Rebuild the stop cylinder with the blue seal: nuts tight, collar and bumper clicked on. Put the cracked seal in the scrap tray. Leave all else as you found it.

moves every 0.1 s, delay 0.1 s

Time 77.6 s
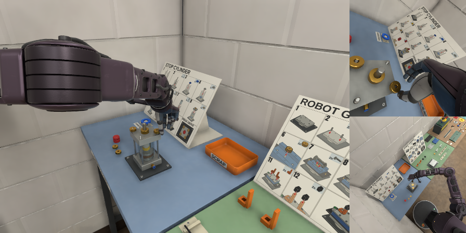C526 R491585399500600500529500596027t513520604i520560605m505560605r492534555l482532550e462519317

hold
R498499498
R495499483
R490499470e491496471
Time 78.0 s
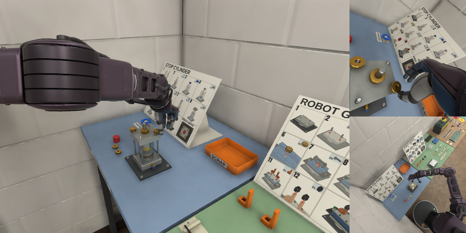C526 R490585398500600500529500596028t513519604i520560605m505560605r492534555l482532550e462519317

R483499475e492496476
R477499493
R473501506
R471500512i501489499
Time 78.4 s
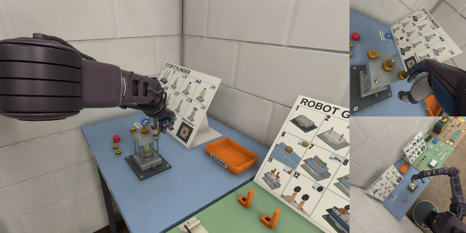C526 R486585390501600501530499595033t513519604i518570606m505560605r492534555l482532550e460518309

R483500522i501487499
R499500530i500492499m502491498
R515500524i500499500
R521501510i500502500m500499499
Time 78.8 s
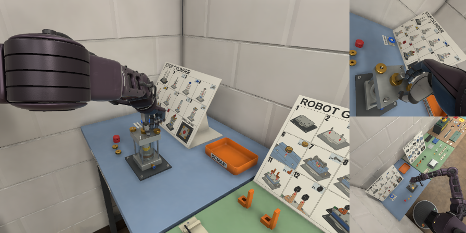C526 R480584398501600500529500596028t513519604i520558605m505561605r492534555l482532550e462517315

R521500497m500501500
R520499489
R513500476t489504500
R501501468t488509499e491500470
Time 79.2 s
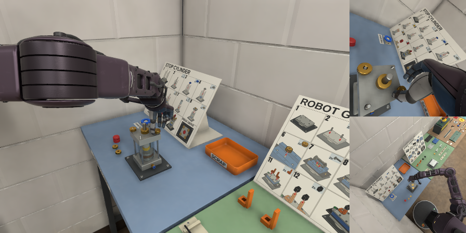C526 R487585399500600500529500596036t523512605i520560605m505560605r492534555l482532550e462519317

R485501477t496504499e492496476
R476498494t500501500
R472498507
R469499513i502495500
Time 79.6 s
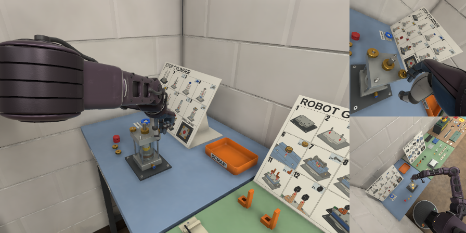C526 R487585390501600500530499595030t511520604i517564605m505560605r492534555l482532550e460518308

R482499522i501489500
R501500529i500494500m501491499
R517500524i501499500m500496500
R521501510m500499500
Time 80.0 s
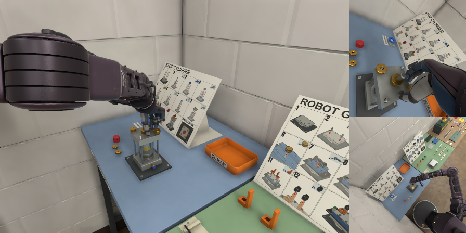C526 R480584398501600500529500596029t512519604i519560605m505561605r492534555l482532550e462518315

R520500497i500501500
R519499489t495502500
R512500476t489503500e495501481
R503501466t485505500e491498470
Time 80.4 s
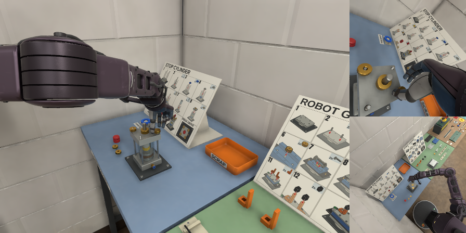C526 R487585399500600500529500596032t527515605i520560605m505560605r492534555l482532550e462519317

R489501475t487505499
R477499493t497501499
R471499507t501500500
R469499513i503493499
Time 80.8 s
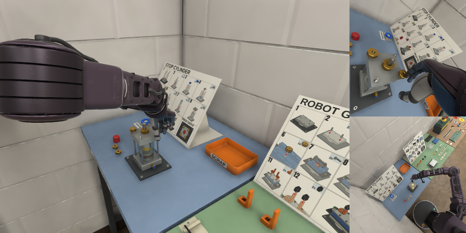C526 R487585390501600501530499595031t510519604i517566606m505560605r492534555l482532550e460518308

R478499525i505490499
R493499533i503486498m501497499
R511499524i501497500m502494499
R521501509i500501501m500499500
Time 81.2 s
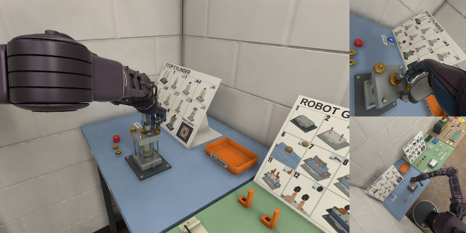C526 R481584398501600500529500596028t512519605i520558605m505561605r492534555l482532550e462517315

R522501496
R520500490i499502500
R512500477t491503500e495499482
R502500467t487504500
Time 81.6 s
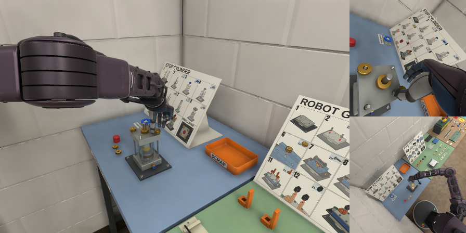C526 R487585399499600500529500596032t527515605i520560606m505560605r492534555l482532550e462519317

R488501475t486506499
R478500493t495502499
R472499506t499500500i501497500
R470499513i503492499
